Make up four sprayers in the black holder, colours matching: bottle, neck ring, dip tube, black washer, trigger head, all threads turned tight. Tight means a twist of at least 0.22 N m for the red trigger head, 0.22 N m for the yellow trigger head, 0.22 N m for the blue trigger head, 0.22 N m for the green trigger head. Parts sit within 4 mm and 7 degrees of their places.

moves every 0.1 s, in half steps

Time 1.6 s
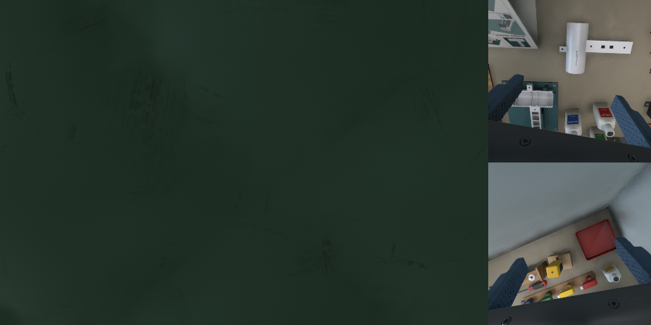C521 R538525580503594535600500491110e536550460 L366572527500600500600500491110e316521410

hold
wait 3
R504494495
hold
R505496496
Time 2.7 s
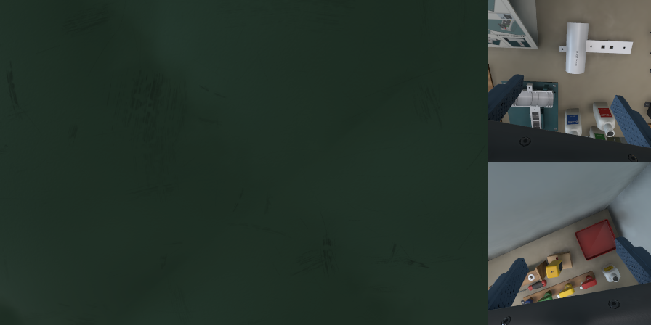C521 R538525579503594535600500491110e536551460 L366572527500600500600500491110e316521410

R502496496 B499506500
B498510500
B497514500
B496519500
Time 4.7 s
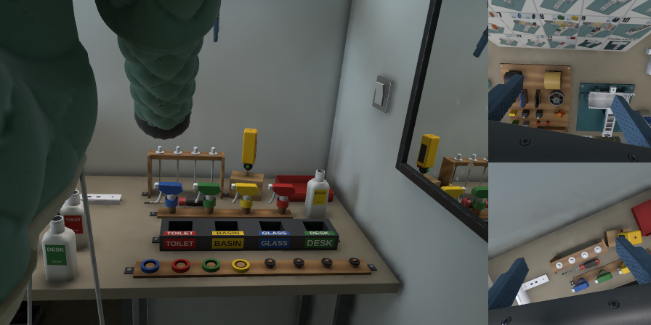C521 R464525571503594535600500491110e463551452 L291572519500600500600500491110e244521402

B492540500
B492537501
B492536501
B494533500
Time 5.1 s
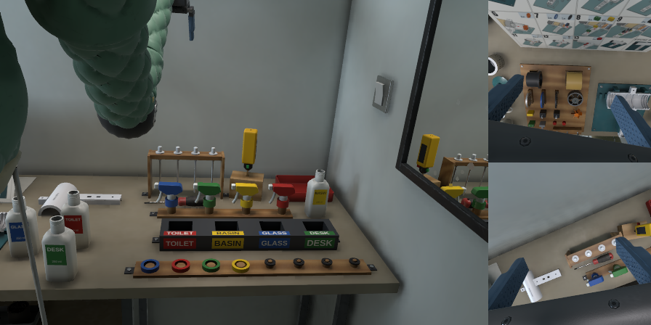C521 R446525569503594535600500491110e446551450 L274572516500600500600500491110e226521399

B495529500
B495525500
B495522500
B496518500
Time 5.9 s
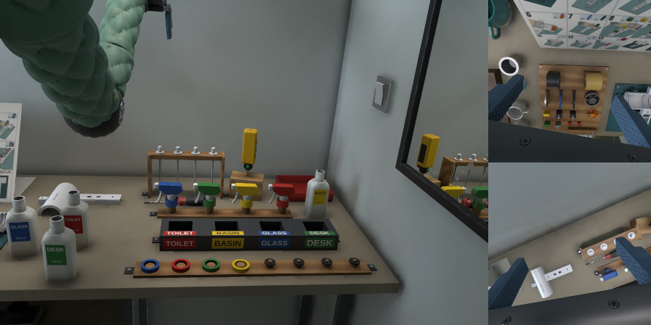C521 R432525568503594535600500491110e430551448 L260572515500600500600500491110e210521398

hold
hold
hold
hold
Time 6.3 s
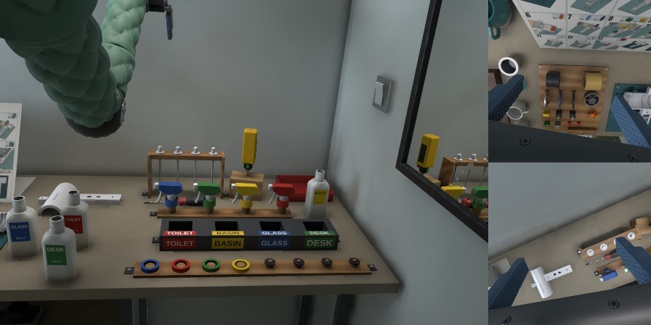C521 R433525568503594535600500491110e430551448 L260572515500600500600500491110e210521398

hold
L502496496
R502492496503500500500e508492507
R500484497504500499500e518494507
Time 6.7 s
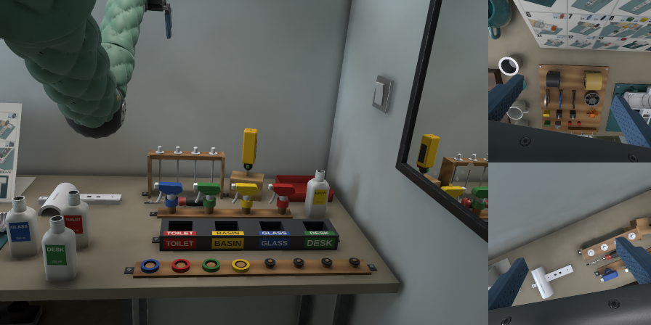C521 R432525568503594535600500492110e430551448 L260572515500600500600500491110e210521397

R499478498509500498500e523494508
R495474496510500497500e529496506
R488472494512500499500e536496506
R482470493512498499500e545496507
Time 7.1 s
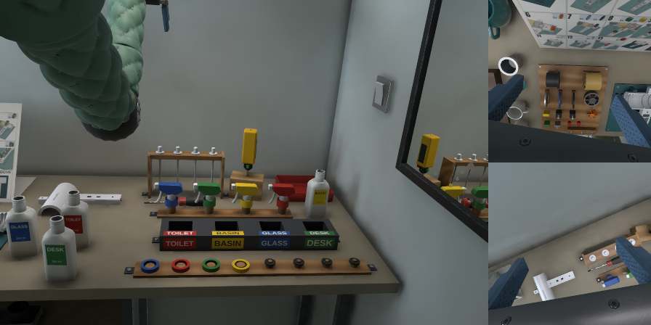C521 R430520567505591542600499491110e438552448 L260572515500600500600500491110e210521398

R476474491513496498500e551496505
R468478484513496498500e560498503
R462486478512494499500e563500501
R457496472510492500500e566500499
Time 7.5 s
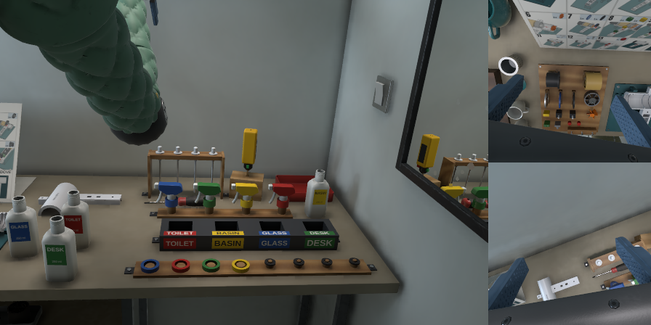C521 R422516564505586551600497495110e451553448 L260572515500600500600500491110e210521397

R450510465508490501500e568500495
R444526454506490501500e573500491
R441546444502488499500e576498489
R443562435497486500500e578498488
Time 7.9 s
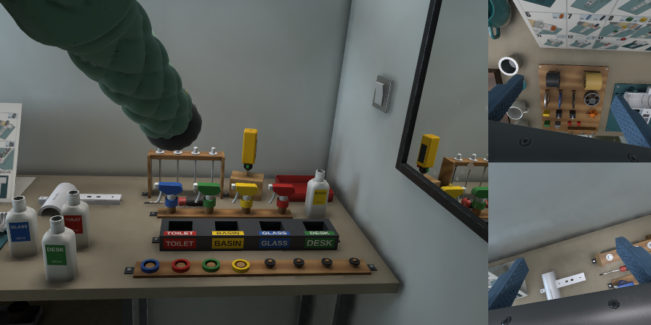C521 R409524554502584554600496503110e468554445 L260572515500600500600500491110e210521397

R444580424491486502500e580498484
R453596415487488502500e577496480
R460606405484488502500e575496477
R472618394480490503500e574496476
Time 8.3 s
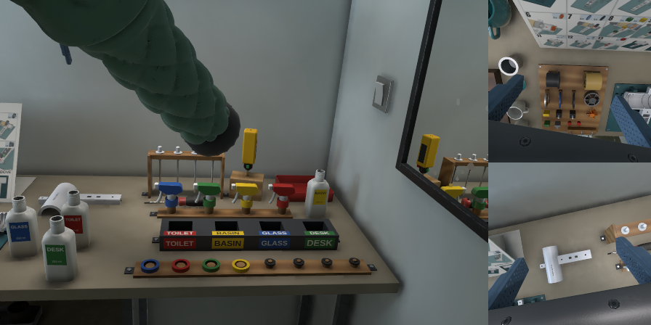C521 R399545535497589546599497512110e487554440 L260572515500600500600500491110e210521398

R483620389476492501500e568494475
R491622380473492500500e565492474
R502618377471494501500e561492475
R511610380470498500500e554492475
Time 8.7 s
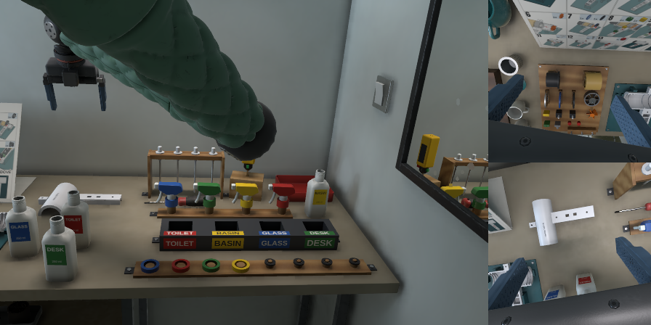C521 R398572510496596528599499516110e504553433 L260572515500600500600500491110e210521398

R517604381472500498500e549492476
R522590387473500497500e542492476
R524574398476502498500e535494480
R524564408476502498500e530494483
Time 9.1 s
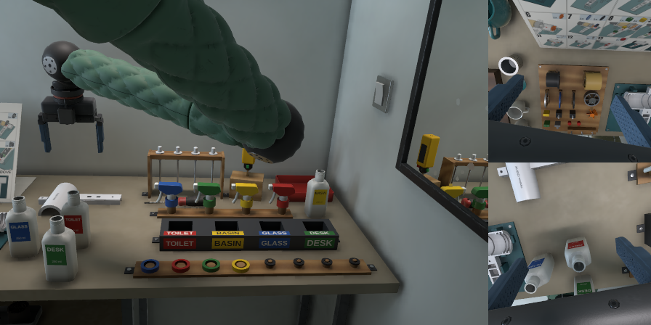C521 R402589489498599512599500515110e516551427 L260572515500600500600500491110e210521398

R520550423480502497500e522496489
R516534441486502498500e514496492
R512522459490502500500e506498495
R508510477
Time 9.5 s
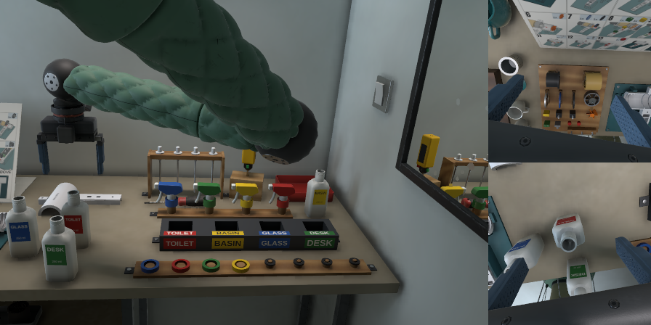C521 R406598476500600501599500514110e521550424 L260572515500600500600500491110e210521398

R503502490497500500500
hold
hold
hold
hold
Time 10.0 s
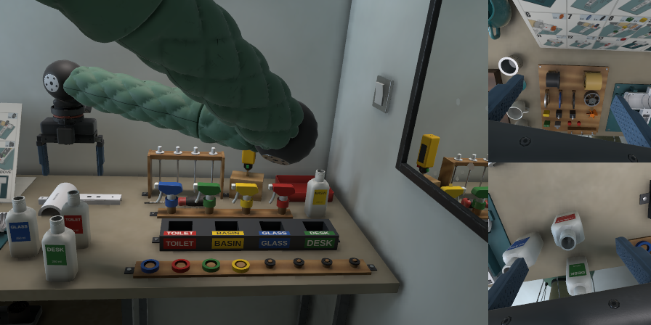C521 R406599475500600500599500514110e521550424 L260572515500600500600500491110e211521398

R501512494501500502460
R500530493501500502460
R500546493500500500460
R498554494500498500460
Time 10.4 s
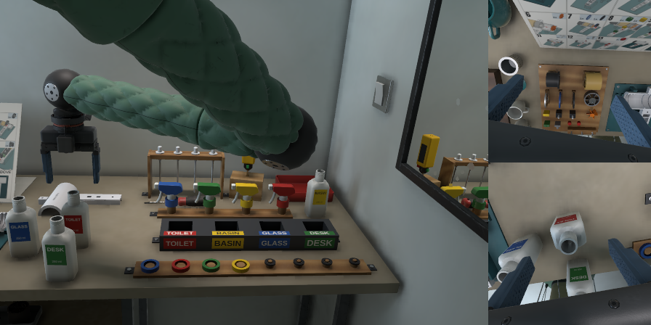C521 R405605474500600500599500514083e521553422 L260572515500600500600500491110e210521398

R499556496500498500462
R502548496
R503528498e491506502
R502512496
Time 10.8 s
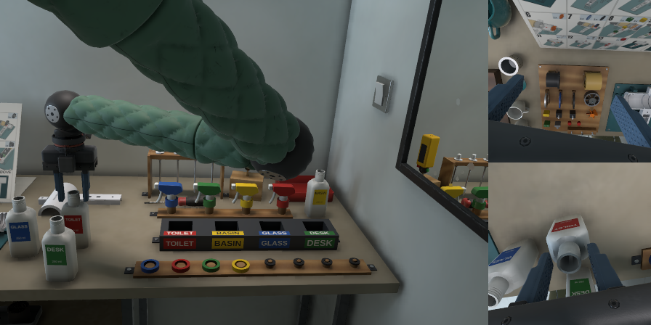C521 R405615474500600500599500515045e520556420 L260572515500600500600500491110e211521398

hold
R500500497
R502498499501500502479
hold
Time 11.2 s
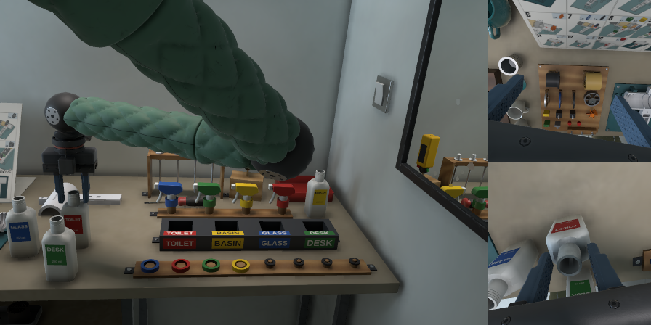C521 R405616474500600500599500515045e520556420 L260572515500600500600500491110e211521398

hold
hold
R500494497
R500480497
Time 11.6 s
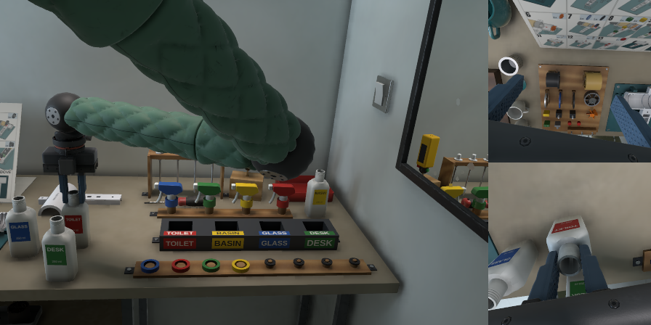C521 R405616474499600500599501515026e520556420 L260572515500600500600500491110e211521398

R502464499
R504448499
R510440500
R537446503500502500500
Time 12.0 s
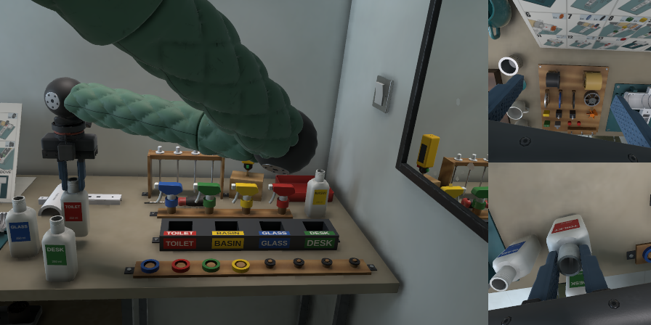C521 R406606474499600500599501515026e521553421 L260572515500600500600500491110e210521398

R570456508
R591468513500502500500e557460480
R602476514
R611480516
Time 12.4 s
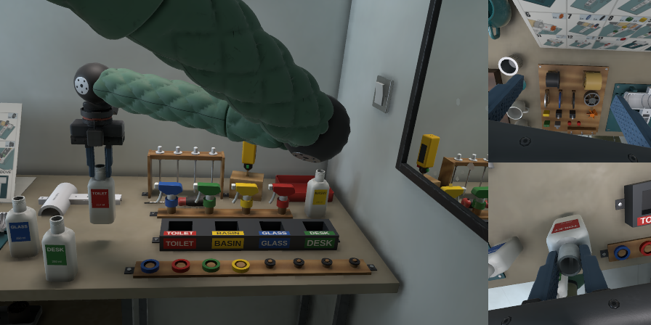C521 R424599477499600500599501513026e535544415 L260572515500600500600500491110e210521398

R608484515500502500500
R609488517
R609492517
R608496515502502499500e546462464
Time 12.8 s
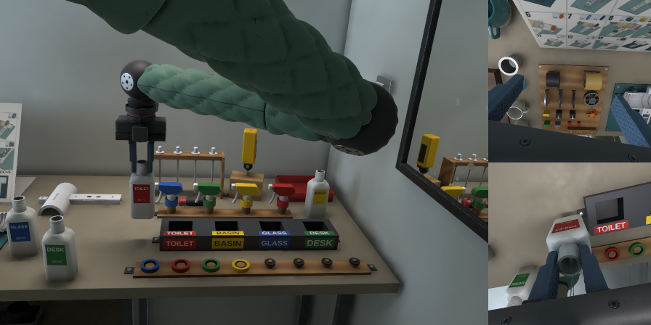C521 R447597482499600500599501512026e549537405 L260572515500600500600500491110e210521398

R605500515
R589508514500502500500
R565516507
R532514504
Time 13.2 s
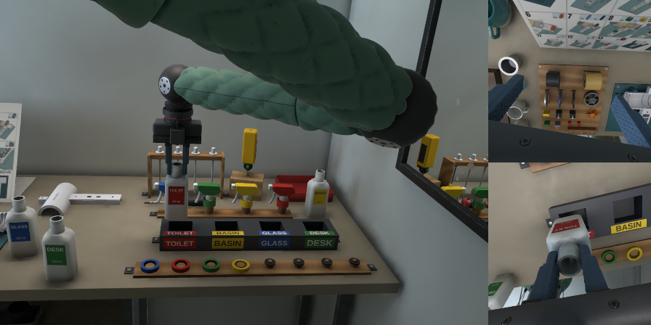C521 R465598484499600500599501511026e557531396 L260572515500600500600500491110e210521398

R513512501
R502510499
R500506497
hold
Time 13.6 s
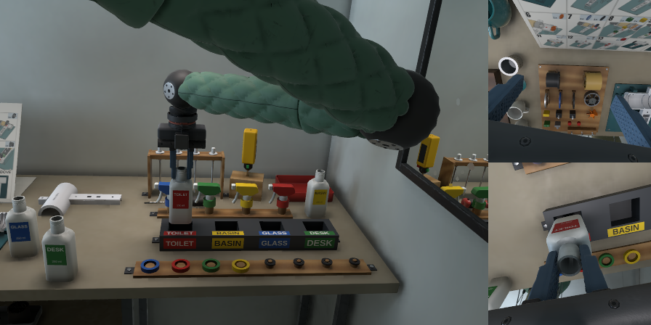C521 R467601485500600500599500511026e557531396 L260572515500600500600500491110e210521398

hold
hold
R503508498500502500500
R502520499
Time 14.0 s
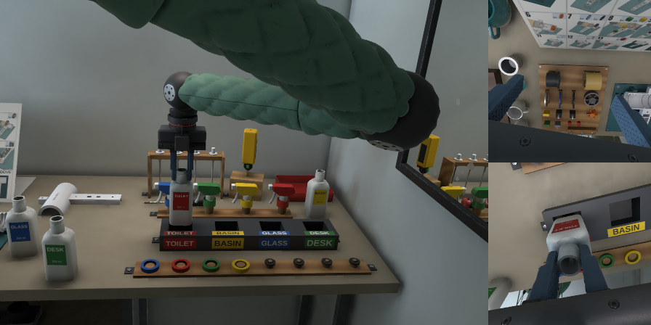C521 R468602485500600500599500510026e557532396 L260572515500600500600500491110e210521398

R502530499
R502536499
R500536497
R502536496
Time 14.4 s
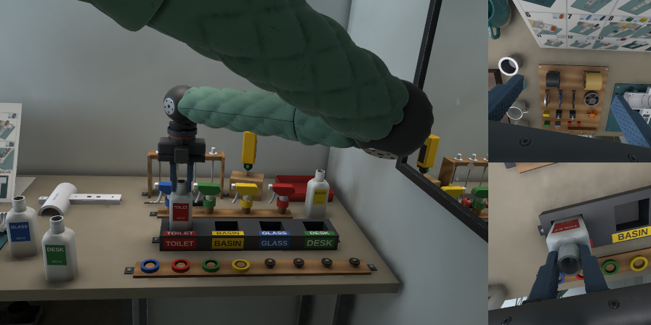C521 R468611485500600500599500510026e556535395 L260572515500600500600500491110e210521398

R502528496
R500518497
hold
hold
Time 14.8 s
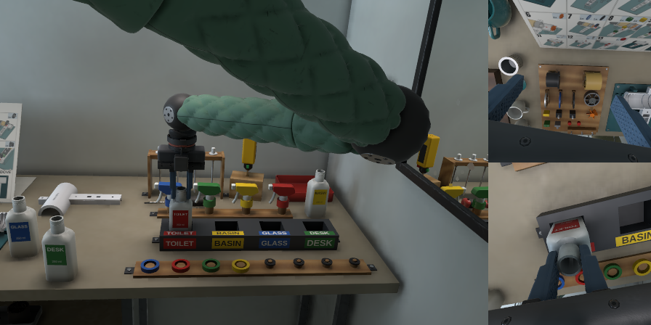C521 R468615485500600500599500510026e555537395 L260572515500600500600500491110e210521398

hold
R503498498
R503498498500500500516
hold
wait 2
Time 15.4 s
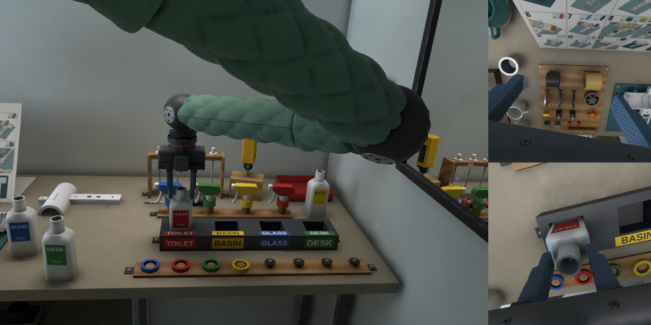C521 R468615485500600500599500510042e555537395 L260572515500600500600500491110e210521398

R502494499
R502482499
R500468497e499488513
R494456492
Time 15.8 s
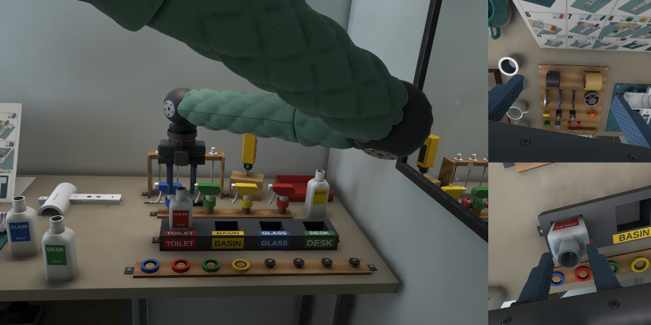C521 R468610485500600500600500510042e555535395 L260572515500600500600500491110e210521398

R484452485500500500503
R459458468
R435466451500502500500
R422476441
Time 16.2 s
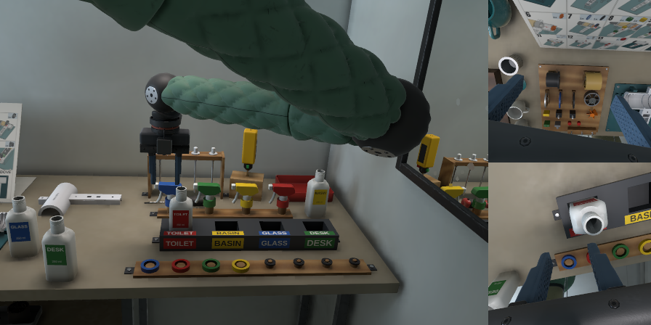C521 R457602477500600500600500509045e555535397 L260572515500600500600500491110e210521398

R417480437
R415486435e469526528
R413488435500502500500
R417490437
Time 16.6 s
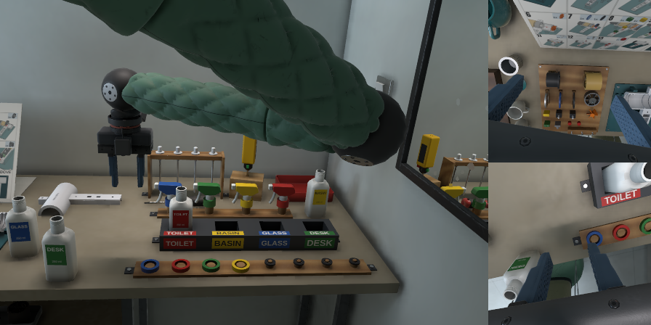C521 R440599465501600501600499508045e549540401 L260572515500600500600500491110e211521398

R415494435
R415496435
R415498435498502501500
R419504438e442542530
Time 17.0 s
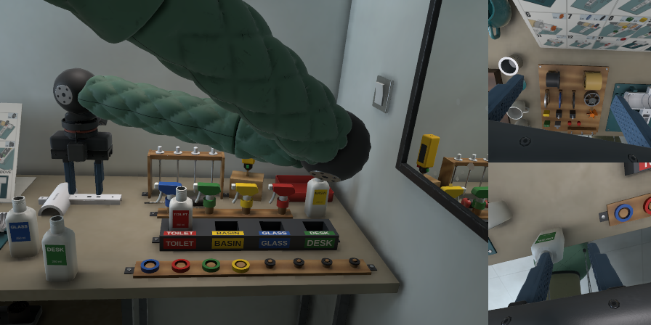C521 R419599450500600500600500507045e539550406 L260572515500600500600500491110e211521398

R426510443500502500500e443540527
R448512459
R472512476
R489512488
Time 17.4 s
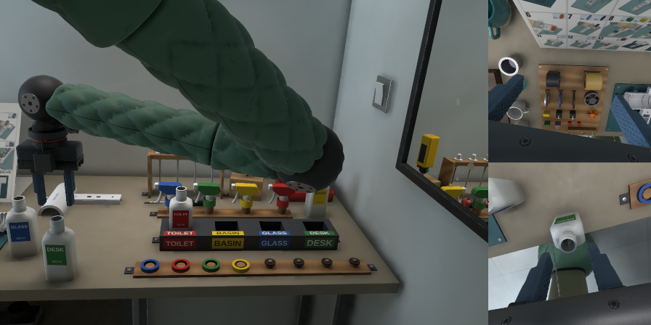C521 R409602443501600500600499506045e530556409 L260572515500600500600500491110e211521398

R498512494
R503508498
R502504499
hold
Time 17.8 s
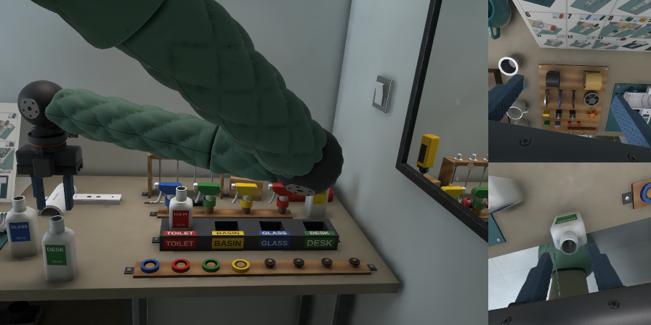C521 R408604442500600500600500507045e530557408 L260572515500600500600500491110e211521398

hold
hold
hold
R503514498
R503534498
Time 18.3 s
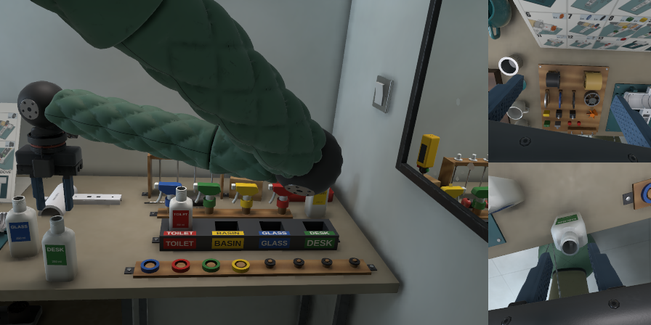C521 R408605442500600500600500507045e530558408 L260572515500600500600500491110e211521398

R503546498
R502548496
R502536496
R500518497
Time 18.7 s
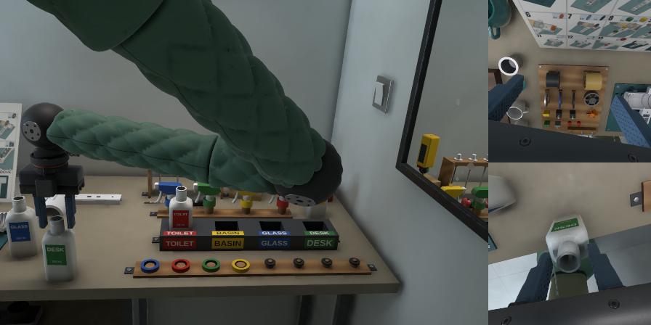C521 R409615442501600500600499507045e529561405 L260572515500600500600500491110e211521398

R502504499
hold
hold
R500498497501500502479
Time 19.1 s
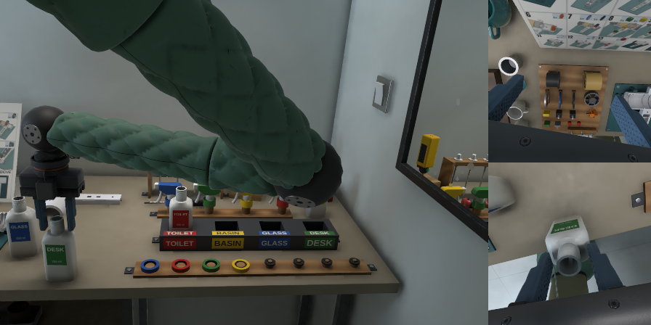C521 R409616442500600500600500507045e529561405 L260572515500600500600500491110e211521398

hold
R503498498500500500500
hold
R502494499
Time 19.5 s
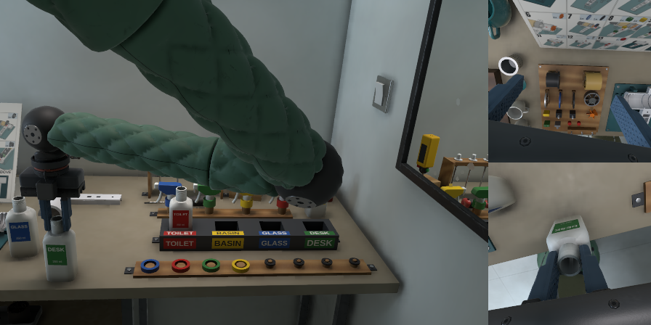C521 R409616442500600500600500507026e529561404 L260572515500600500600500491110e211521398

R500482497500500500497
R500466497e499488518
R502450499
R508440501
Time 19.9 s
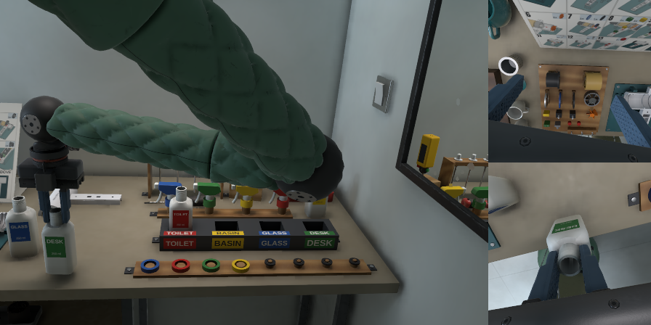C521 R409610442500600500600500507026e530559407 L260572515500600500600500491110e211521398

R536450508
R564466520
R589480527
R598482529e565446470
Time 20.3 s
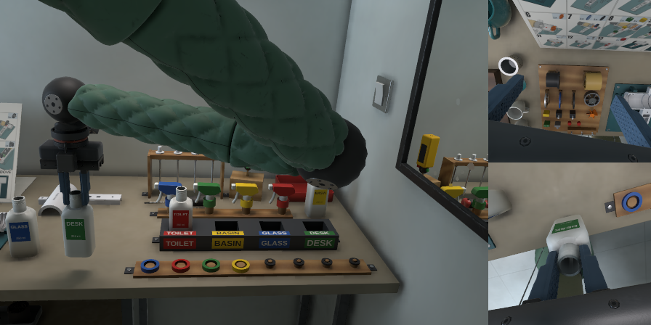C521 R421602446500600500600500507026e540551403 L260572515500600500600500491110e211521398

R602486531e564442468
R602486534500498500500
R603488536
R604490533
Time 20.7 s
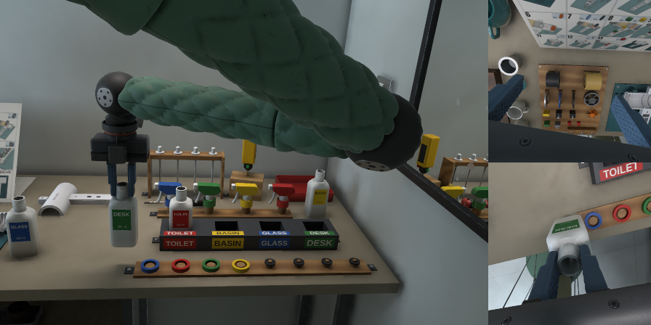C521 R443599454500600500600500508026e554538394 L260572515500600500600500491110e211521398

R604490533
R605490532
R604492533
R604494533e531456472
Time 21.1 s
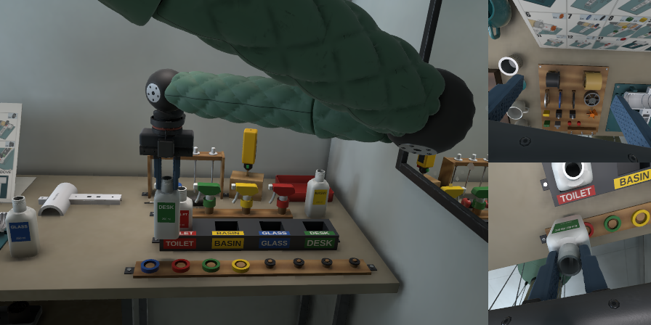C521 R466598462500600500600500508026e564528384 L260572515500600500600500491110e211521398

R602494531
R602492534502498499500
R601492533
R601494533
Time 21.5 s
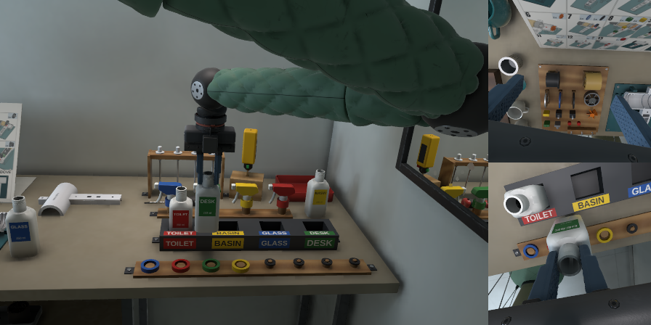C521 R485597469500600500600500508026e571519377 L260572515500600500600500491110e211521398

R605496532
R605496532
R604496533
R601496533e504484502
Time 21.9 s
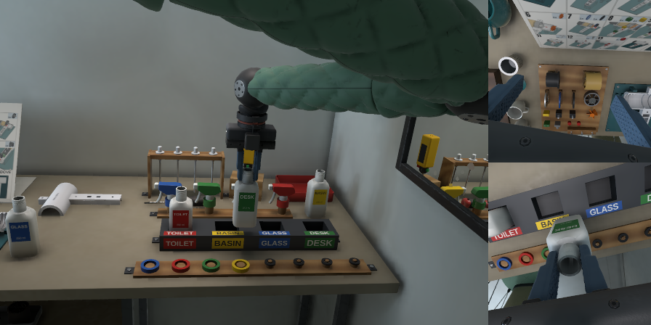C521 R511596478500600500600500508026e574514371 L260572515500600500600500491110e211521398

R601496533500498500500
R601498533
R601500533
R601500533
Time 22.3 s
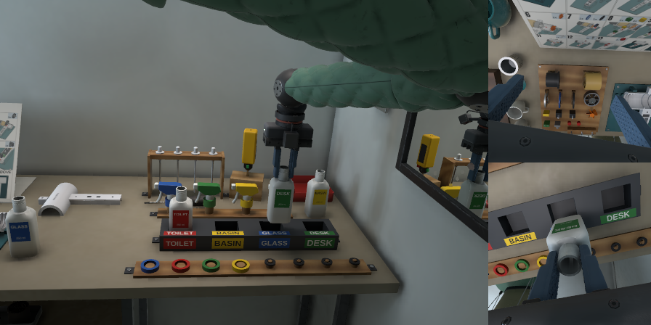C521 R533597486500600500600500509026e575510370 L260572515500600500600500491110e211521398

R604500533
R600504531
R579510524
R555512517502498499500e490508527
